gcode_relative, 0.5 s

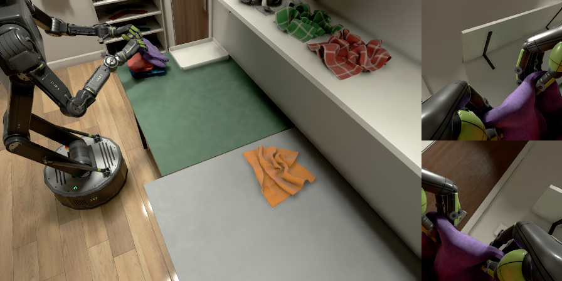R 558 9 965, 75 35 -56, 51 23 83, 0, tips 18 44 124, 20 63 125, 0 53 128, -13 50 122, -28 52 109. L 565 107 961, 67 -48 -57, -46 33 -82, 6, tips 15 -32 125, 21 -53 126, 3 -52 127, -13 -49 122, -28 -49 109. Base. Camera 298 -1398 1803, 28 59 -76, 90 -43 0

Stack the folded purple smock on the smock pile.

T1 G91 G1 X-34.2 Y4.0 Z-31.4 A2.0 B-3.2 C0.1 S0.0
T2 G91 G1 X-34.1 Y4.0 Z-30.4 A-2.6 B-2.9 C0.5 S0.0
